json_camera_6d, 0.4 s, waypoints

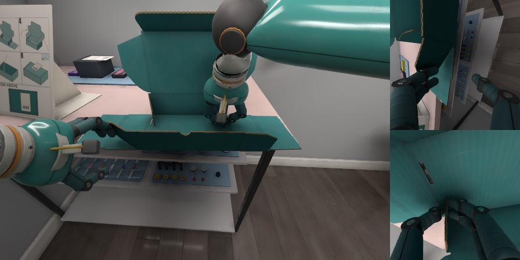R 68 -30 409, 4 46 89, -98 -13 11, 0, tips 0 -22 145, 12 -6 141, -12 -6 142. L -193 46 316, 11 15 98, 3 99 -15, 62, tips 0 41 145, 12 -39 147, -12 -39 146. Base. Head 0 38. Camera 1048, 0 -79 -61
{"right": {"position": [0.068, -0.030, 0.409], "rotation": [-0.169, 0.877, -0.450, -0.985, -0.132, 0.113], "gripper": 0.000, "thumb": [0.000, -0.022, 0.145], "index": [0.012, -0.006, 0.141], "middle": [-0.012, -0.006, 0.142]}, "left": {"position": [-0.193, 0.046, 0.316], "rotation": [0.994, -0.043, -0.100, 0.028, 0.988, -0.149], "gripper": 0.062, "thumb": [0.000, 0.041, 0.145], "index": [0.012, -0.039, 0.147], "middle": [-0.012, -0.039, 0.146]}, "base": [0.000, 0.000, 0.000], "head": [0.000, 0.664]}

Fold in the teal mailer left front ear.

{"right": {"position": [0.071, -0.017, 0.420], "rotation": [-0.165, 0.874, -0.458, -0.986, -0.127, 0.112], "gripper": 0.000, "thumb": [0.000, -0.011, 0.142], "index": [0.012, -0.010, 0.142], "middle": [-0.012, -0.007, 0.142]}, "left": {"position": [-0.153, 0.013, 0.310], "rotation": [0.964, -0.263, 0.031, 0.247, 0.853, -0.459], "gripper": 0.063, "thumb": [0.000, 0.041, 0.145], "index": [0.012, -0.041, 0.147], "middle": [-0.012, -0.039, 0.146]}, "base": [0.000, 0.000, 0.000], "head": [0.000, 0.664]}
